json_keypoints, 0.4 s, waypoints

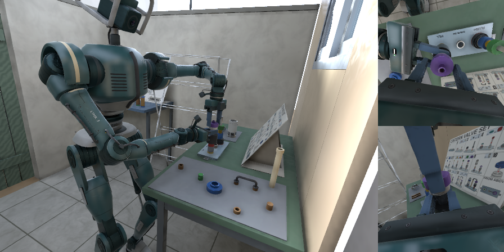R 343 329 133, 29 96 -4, 96 -29 0, 25. L 343 325 174, 1 -1 -100, 25 97 -1, 58. Base. Camera 759 -516 458, -53 79 -31, 82 57 7
{"right": {"points": [308.1, 214.1, 137.1, 321.2, 335.4, 132.6, 364.5, 322.3, 132.7]}, "left": {"points": [342.0, 326.6, 293.8, 352.3, 363.2, 173.4, 333.1, 287.1, 174.2]}, "base": [0.0, 0.0, 0.000]}

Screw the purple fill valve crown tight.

{"right": {"points": [309.2, 214.2, 137.1, 334.6, 331.9, 132.6, 354.1, 325.9, 132.6]}, "left": {"points": [341.3, 327.8, 293.8, 317.9, 357.9, 173.5, 366.0, 295.9, 174.1]}}
